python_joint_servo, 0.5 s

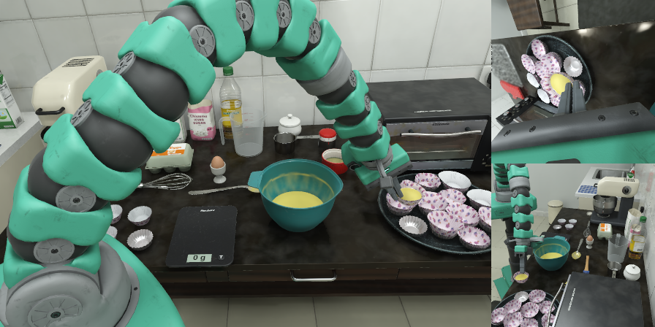R joints 18 18 -10 21 -20 5 -35, 710 -160 138, 40 -29 -87, -71 51 -49, 2. Torso joints 428. Camera 18 -420 698, 54 63 -56, 73 -68 -6
arm.servo_j([0.318, 0.316, -0.183, 0.373, -0.343, 0.089, -0.611])
arm.gripper.move(0.002)
torso.move(0.428)

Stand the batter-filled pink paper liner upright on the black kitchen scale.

arm.servo_j([0.150, 0.229, -0.196, 0.457, -0.244, 0.082, -0.516])
arm.gripper.move(0.005)
